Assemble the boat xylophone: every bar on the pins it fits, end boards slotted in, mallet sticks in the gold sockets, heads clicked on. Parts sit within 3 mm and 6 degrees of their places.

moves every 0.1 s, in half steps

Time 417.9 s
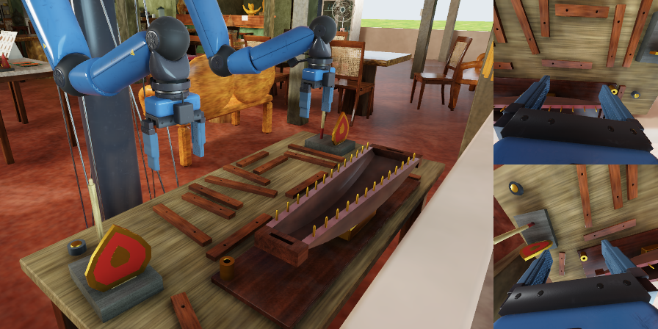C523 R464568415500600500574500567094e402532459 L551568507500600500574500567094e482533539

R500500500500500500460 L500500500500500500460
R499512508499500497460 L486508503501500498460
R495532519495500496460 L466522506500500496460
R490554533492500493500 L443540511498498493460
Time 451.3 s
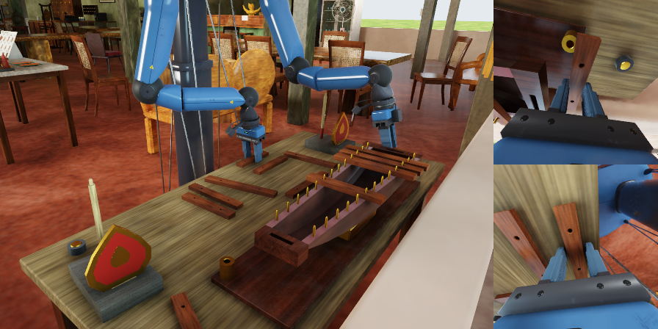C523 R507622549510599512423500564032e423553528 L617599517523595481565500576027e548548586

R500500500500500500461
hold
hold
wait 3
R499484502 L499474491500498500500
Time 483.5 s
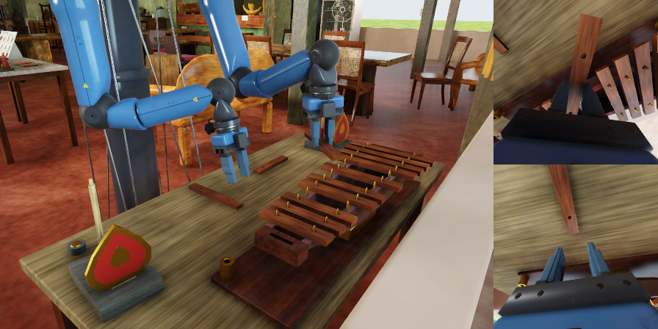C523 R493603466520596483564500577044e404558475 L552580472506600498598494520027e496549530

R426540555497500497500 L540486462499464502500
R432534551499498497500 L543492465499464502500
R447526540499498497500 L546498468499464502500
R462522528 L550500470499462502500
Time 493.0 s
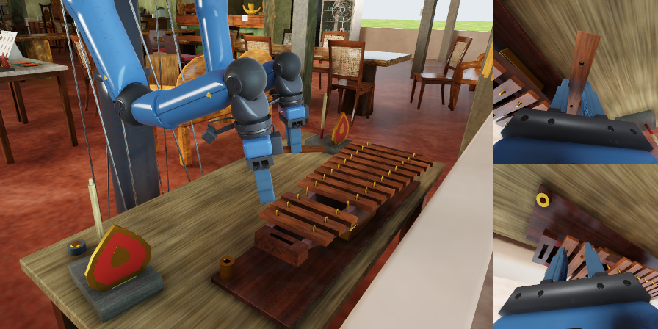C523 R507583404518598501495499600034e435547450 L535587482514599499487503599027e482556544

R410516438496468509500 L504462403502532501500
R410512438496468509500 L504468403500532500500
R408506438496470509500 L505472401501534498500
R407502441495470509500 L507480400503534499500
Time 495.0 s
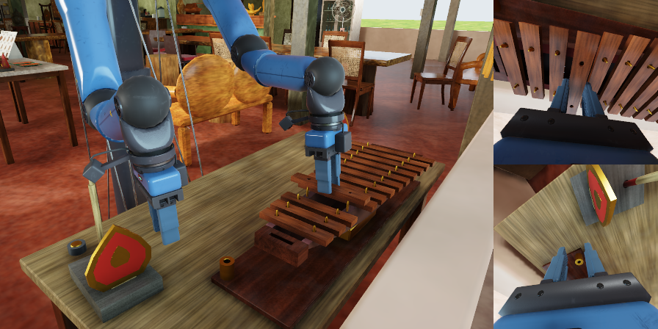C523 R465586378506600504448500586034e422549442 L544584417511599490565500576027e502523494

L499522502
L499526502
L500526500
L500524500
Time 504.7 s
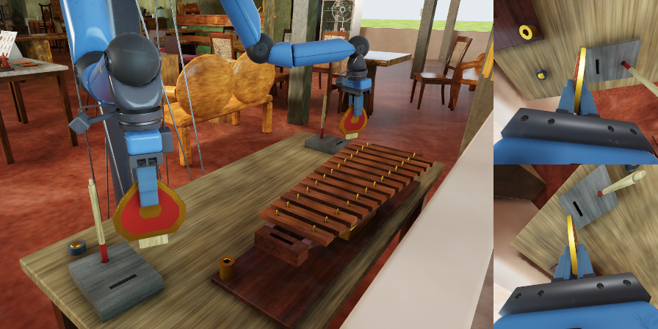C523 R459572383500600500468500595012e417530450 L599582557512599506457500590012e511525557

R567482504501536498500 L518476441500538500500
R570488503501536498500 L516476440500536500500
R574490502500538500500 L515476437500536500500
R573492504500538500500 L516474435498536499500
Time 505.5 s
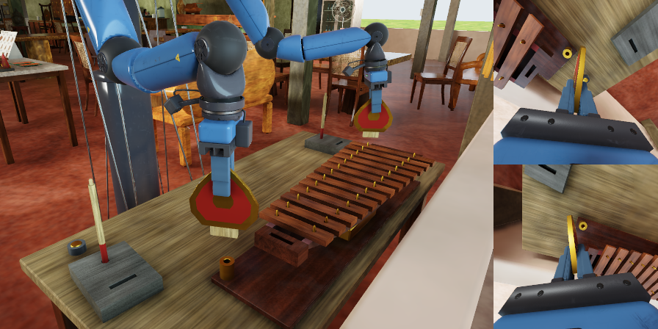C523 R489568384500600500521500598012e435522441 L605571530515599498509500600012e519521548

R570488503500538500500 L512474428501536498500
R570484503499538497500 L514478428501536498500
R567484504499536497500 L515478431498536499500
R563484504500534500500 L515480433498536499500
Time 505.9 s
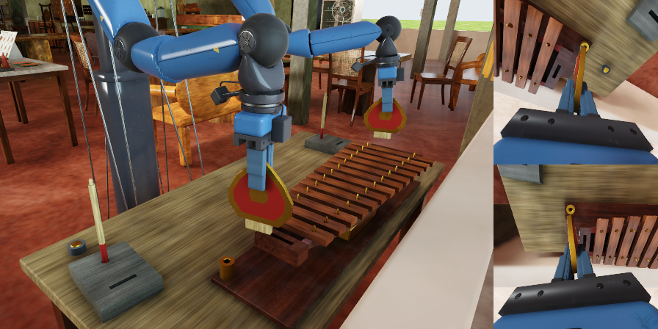C523 R507565384500600500551500586012e445515437 L609566512514599494539500592012e524516542

R554482503500532500500 L515480433500538500500
R542486503501524498500 L514484439500534500500
R529492502501516498500 L513486447500530500500
R515502501500510500500 L510492461500522500500
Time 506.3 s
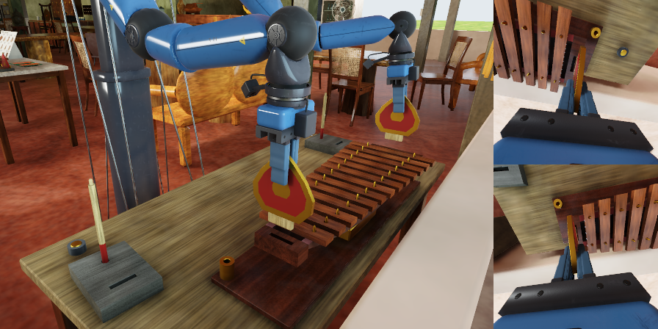C523 R515563385500600500564500577012e452508435 L612563499512599491561500579012e530509535

R504510500 L508496473500516500500
L503504486
R497500501 L501508496500502500500
L499506502
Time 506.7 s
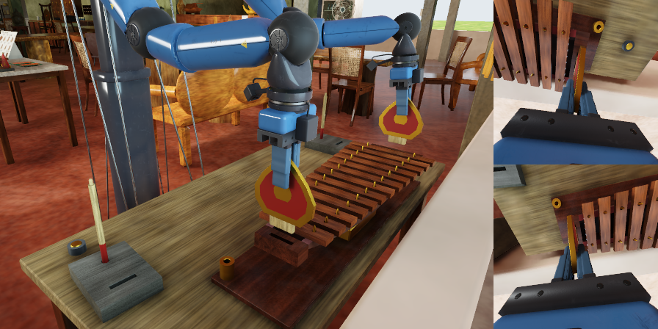C523 R515565385500600500565500576012e453508435 L613565497511599490565500576012e532506533

hold
hold
hold
R500512500 L497516501
R499524502 L497530503
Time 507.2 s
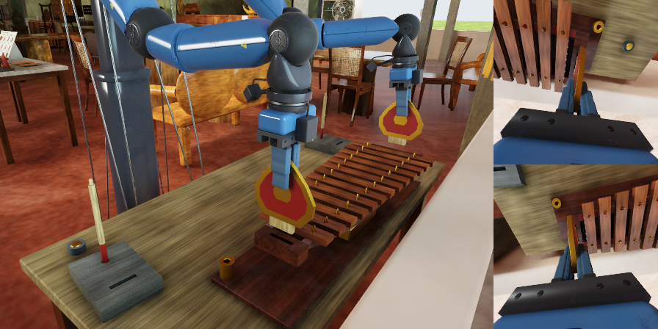C523 R515566385500600500565500576012e453508435 L613566497512599490565500576012e532506533

R499524502 L497530503
R500522500 L499524502
R498522499 L499520502
R497520501 L499520502
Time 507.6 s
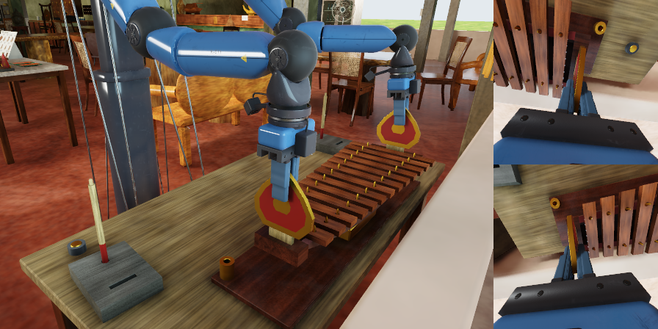C523 R515572385500600500565500576012e453507435 L612573497512599490565500576012e532506533

R497518501 L499520502
R500516500 L499514502
R500508500 L499506502
L497502501
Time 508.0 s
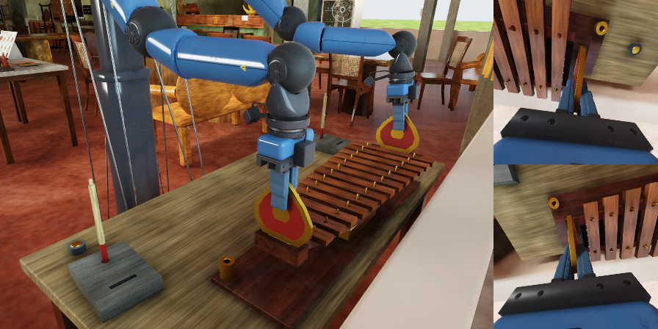C523 R515575385500600500565500576012e453507434 L612576497511599490565500576012e533506533

hold
hold
R499500502500500500514 L499502502500500500514
hold
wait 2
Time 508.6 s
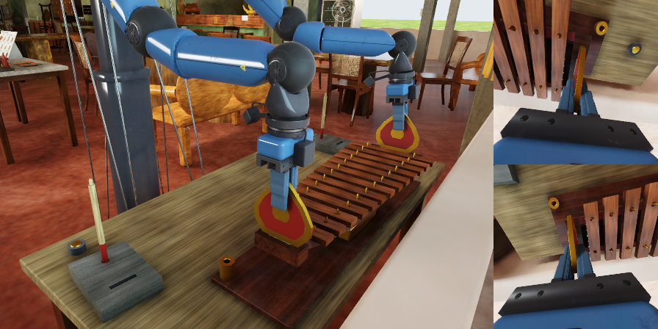C523 R515575385500600500565500576013e453507434 L612576497512599490565500576016e532506533

hold
R500498500
hold
hold
hold
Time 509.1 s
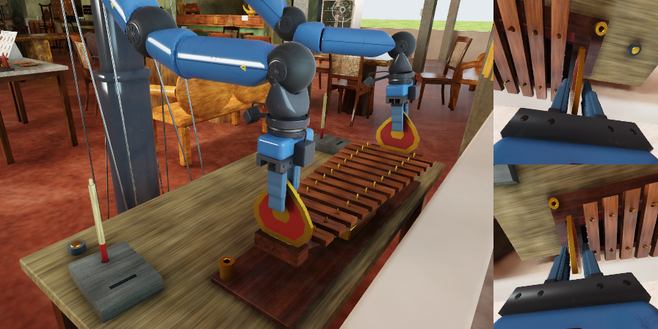C523 R515575385500600500565500576026e453507434 L612576497512599490565500576026e532506533

hold
R500478500 L500478500
R500454500500500500510 L500454500500500500510
R499436502 L498436499
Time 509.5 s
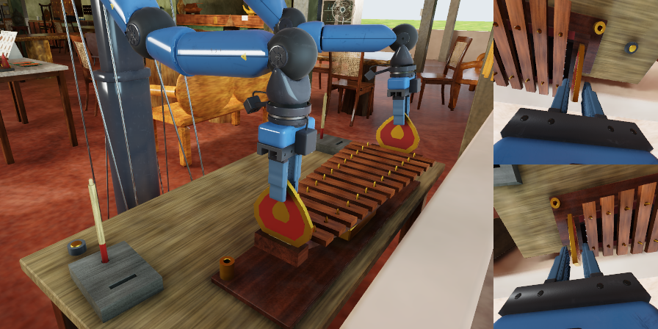C523 R515569385500600500565500576026e453508435 L612570497512599490565500576026e532507534

R493430502 L494430504499500502500
R471434502499502497500 L482436525498498506500
R445444503498506493500 L468450550497496507500
R421456505496512492500 L459462570498496510500
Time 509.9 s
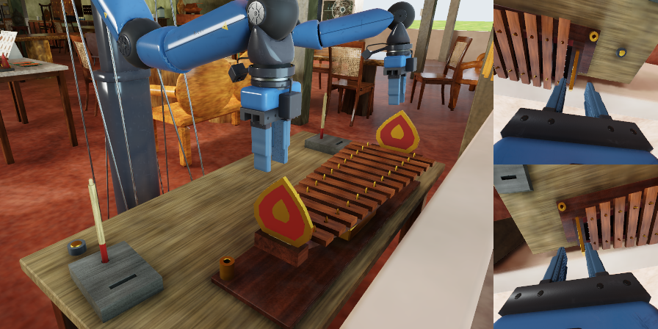C523 R507555385504600499567498574036e448513437 L608557504508599489563503577036e529510537

R406468505495514492500 L456470584500498511500
R397486506494516493500 L460484594504500508500
R397502508493518495500 L465498598504502506500
R397514508493516497500 L471510600506504502500
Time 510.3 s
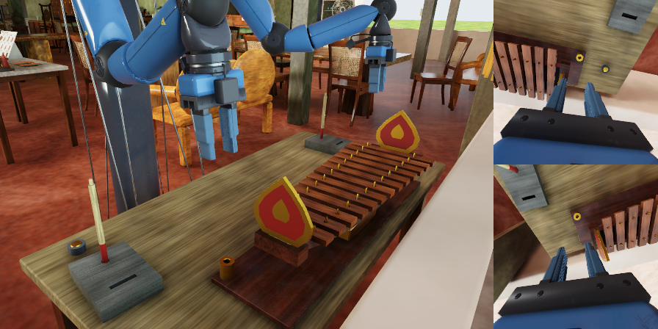C523 R485553387509599493576498565036e432524444 L600554525504599491563505577036e523517546

R398522511492514499500 L475518600506504500500
R399526513494512500500 L475520600507504498500
R396526515496510500500 L472518598505504498500
R396522515497510501500 L469518595503502497500
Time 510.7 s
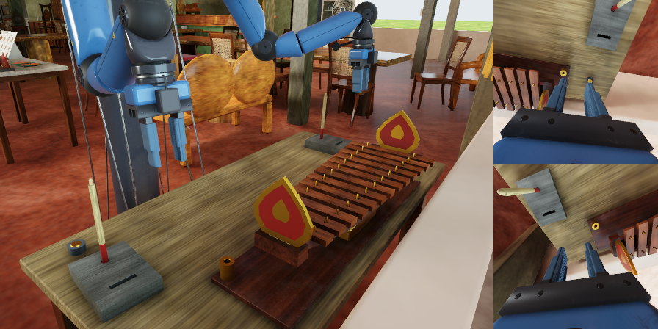C523 R463558390509599487581500558036e417532455 L594558547505600494566501575036e516523555

R398520515497508501500 L468518597501502496500
R398518515500506500500 L466516596500500496500
R399516518500504500500 L465514594500500496500
R408512517 L464512591499500497500
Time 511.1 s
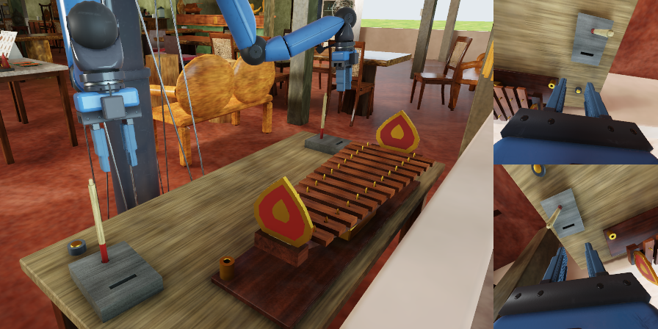C523 R441561393509599486583500555036e406535467 L586562568509599493566499575036e507528562

R418508514501502503500 L464510589497498497500
R439508509 L465506581497496497500
R457510505502502501500 L468506569497498497500
R478512502 L476506553498498499500
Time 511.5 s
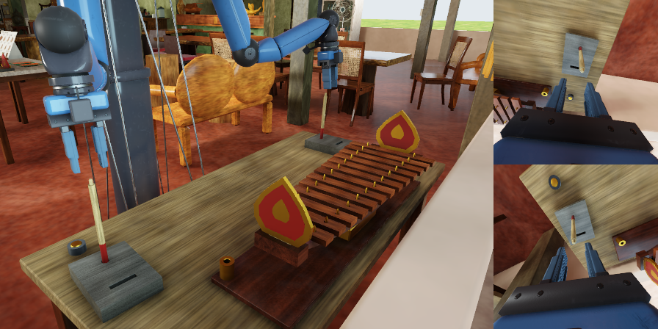C523 R429563395509599487584500554036e403535474 L579563583511599491565500576036e500530567

R494512500 L483508534498498499500
R500510500 L492510516
L498512506
R500500500 L500508500
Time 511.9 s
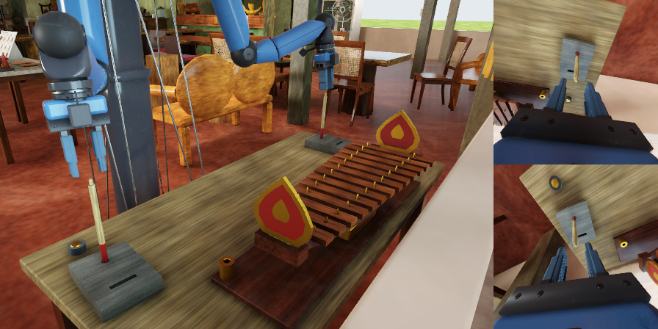C523 R428565395508599488584500554036e402535475 L577565588512599490564500577036e498530568

hold
hold
hold
R501522498 L500524500
R503548497 L501548498
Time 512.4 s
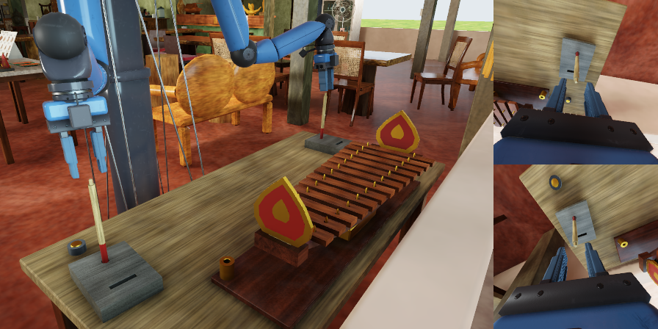C523 R428567395508599488584500554036e402535475 L577568588511599490564500577036e498530568

R503562499 L501560498
R500560500 L500562500
R500548500 L500550500
R500534500 L500532500
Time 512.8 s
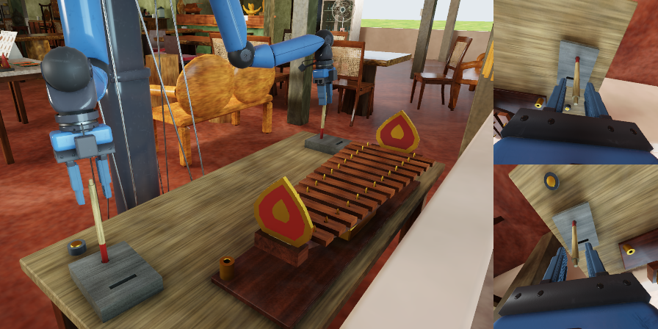C523 R429578395508599488584500554036e401535478 L577579587511599490564501577036e496531567

R499518502 L500516500
hold
hold
R498498499500500500464 L500498500500500500464
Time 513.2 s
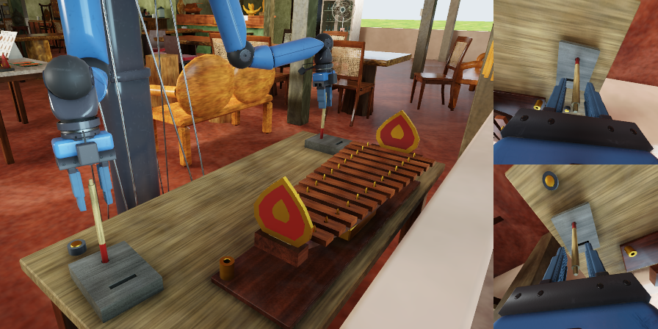C523 R429582395508599488584500554036e401535478 L577583587511599490564500577036e495531567

L500500500
R501500498
hold
hold
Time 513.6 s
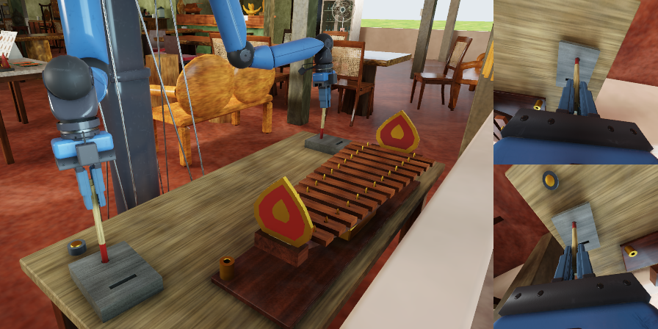C523 R429582395508599488584500554011e401535478 L577583587511599490564500577011e495531567

hold
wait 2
R499484502 L500484500
R499466502 L500466500
R500452500 L500452500
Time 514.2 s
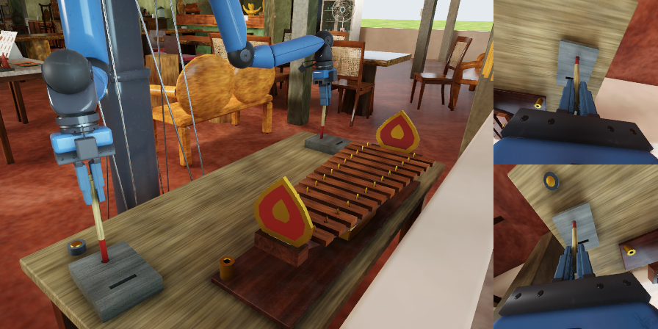C523 R428579395508599488584500554011e401535478 L577580587512599490564500577011e496531567

R503446499 L502448494
R518444498499502497500 L511458466499508497500
R539446498498506495500 L523472432498516495500
R569460498499506491500 L534478410494520493500
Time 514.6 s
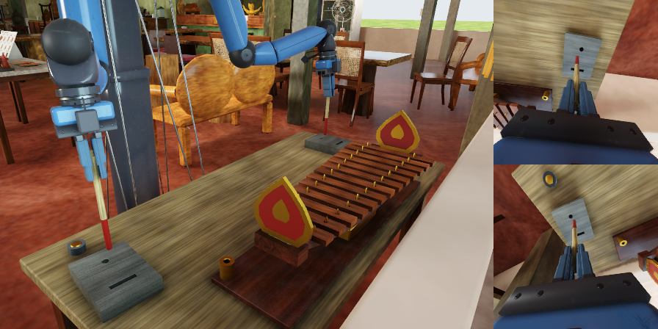C523 R433566395510599486585499552011e402535474 L580570580513599489569499573011e497531566

R594478499498504489500 L540478400490520492500
R604490501499498491500 L542476398489518494500
R604494501501494496500 L543474403490516498500
R601496497503494499500 L545476404493512502500
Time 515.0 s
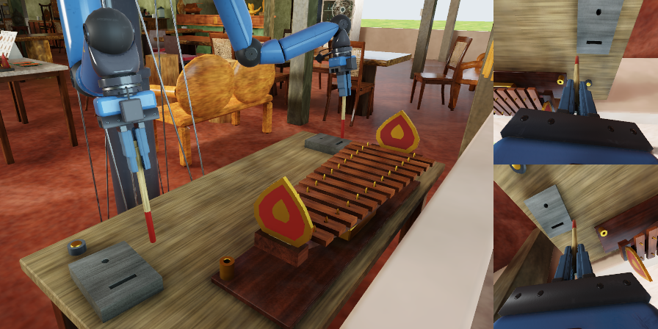C523 R454563395514598486585495552011e407535467 L589565558514597480578501562011e504529562

R601498493501494503500 L543482403499510504500
R601500487500496504500 L541488402504508506500
R600500484500498504500 L537496403507506505500
R589502484500500504500 L530502409510506502500
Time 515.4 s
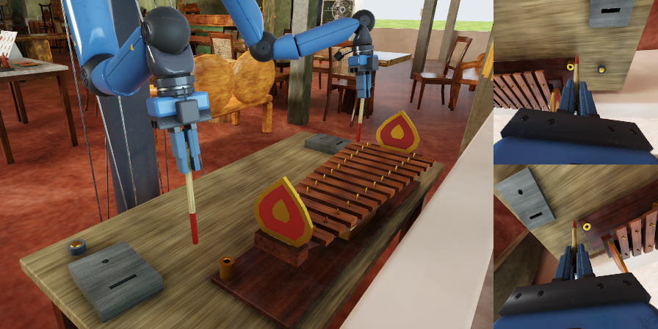C523 R477563393511598487584498555011e419531456 L598562536509598482582503557011e515523554

R576502486500500504500 L524504419508506501500
R555504489500500504500 L519504439506504500500
R539506493 L512506457504504500500
R518508496 L506510479
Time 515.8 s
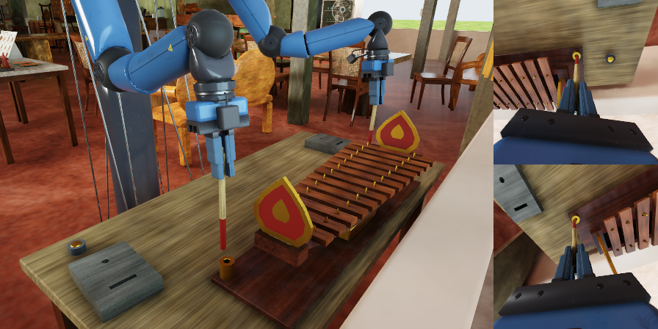C523 R490564390508599488584500555011e429527450 L602564522508599487584500554011e521519547

R504510500 L501512496
R499508502 L497508501
L497502501
hold
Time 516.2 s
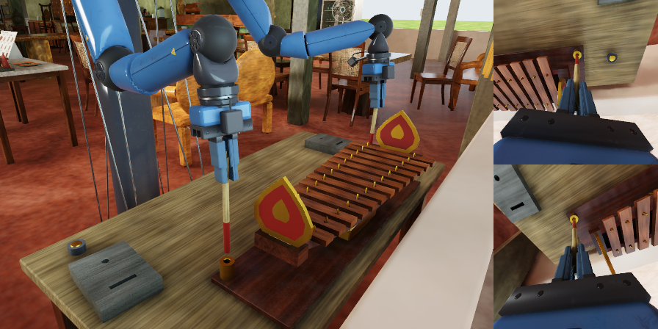C523 R491566390508599487584500555011e429527450 L602566521508599487584500554011e521519547

L500500500
R498502499 L500502500
R498512499500502500500 L500514500
R500524500 L500528500
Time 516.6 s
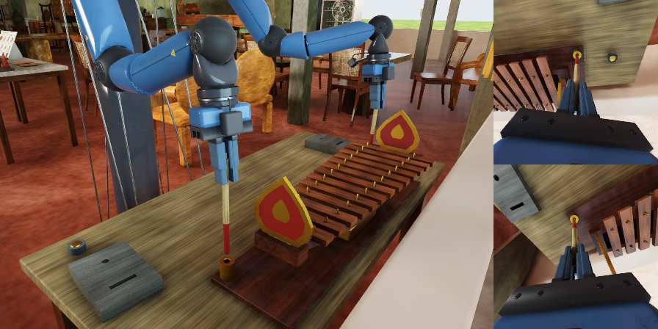C523 R491567390508599487584500554011e429527450 L603567521508599487584500554011e521519547

R500530500 L498532499
R499532502 L500532500
R500532500 L500532500
R500530500 L500530500
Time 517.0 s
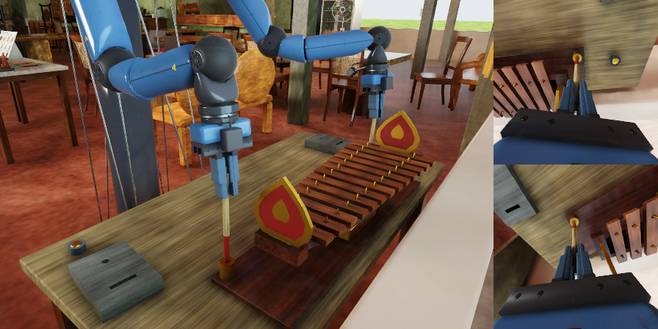C523 R491574390508599487584500554011e428528451 L603575521508599487584500554011e520519547

R498528499 L500528500
R498524499 L500524500
R499514502 L498514499
hold
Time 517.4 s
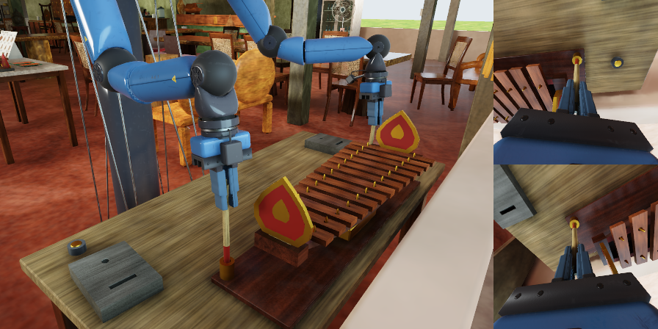C523 R491579390508599487584500554011e428528452 L603580521508599487584500554011e520519547

hold
hold
R500502500502500501515 L500502500500500500515
hold
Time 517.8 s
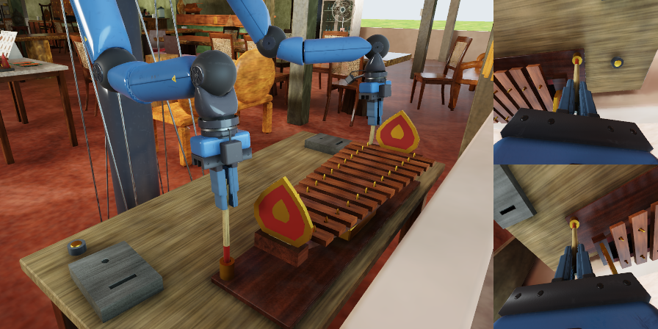C523 R491579390508599487584500554011e427528452 L602580521509599487584500554011e520520547

hold
hold
hold
hold
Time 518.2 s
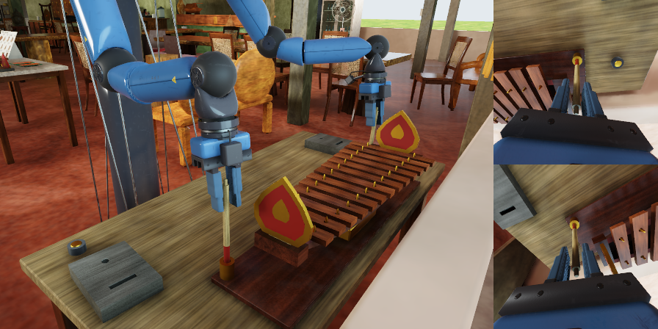C523 R490579390508599488584500554026e427528452 L602580521508599487584500554026e520520547

hold
hold
hold
L500498500
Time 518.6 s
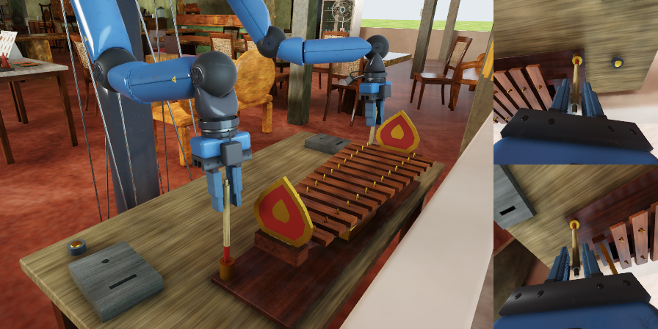C523 R490579390508599488584500554026e428528452 L602580521509599487584500554026e520520547

hold
L501498498
R500500500
L500498500
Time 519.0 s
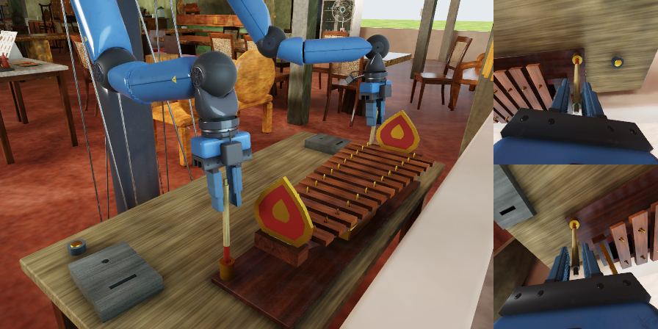C523 R491579390508599488584500554026e428528452 L603580521509599487584500554026e520520547

hold
hold
hold
R500476500 L499476502
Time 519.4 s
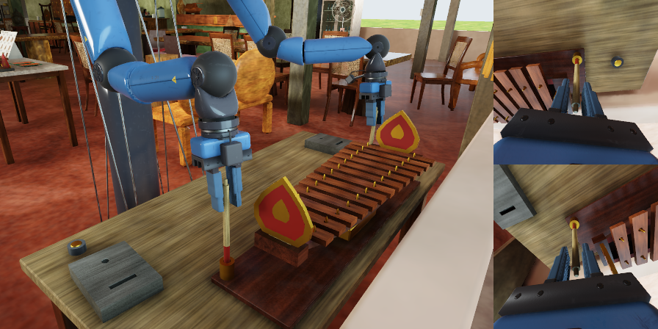C523 R491579390508599488584500554026e428528452 L603580521509599487584500554026e520520547

R500452500500500500532 L500452500500500500532
R500436500 L500436500
R496430500500498500500 L499428502499498502500
R481434493496490500500 L505432508498490499500
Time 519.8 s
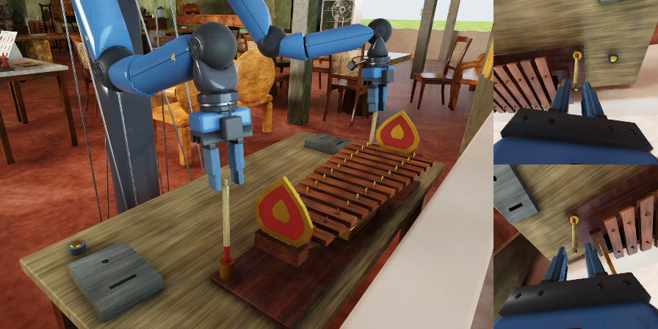C523 R490566390509599487584500554042e429527450 L603567521508599487584500555026e521519547

R463452486494482500500 L513444518496480499500
R441482480498476499500 L520464531496472499500
R428508475502472501500 L528484540495468496500
R424536474504474501500 L532508546496468494500
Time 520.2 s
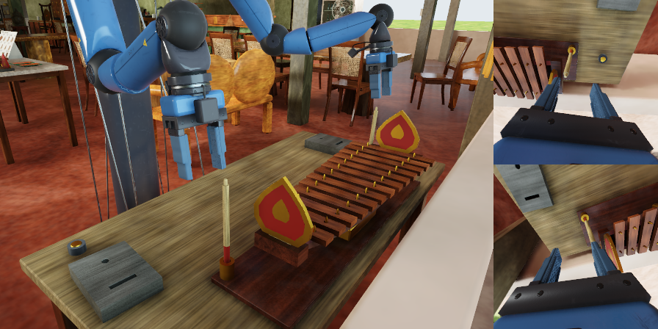C523 R479561386511599487573501568058e423529451 L607558527513598486571500570058e523518549

R428556475504476501500 L534526547496470494500
R436568478499476502500 L530534539496474494500
R444566479496478500500 L523532530498478495500
R451560482498482499500 L516526521499484497500
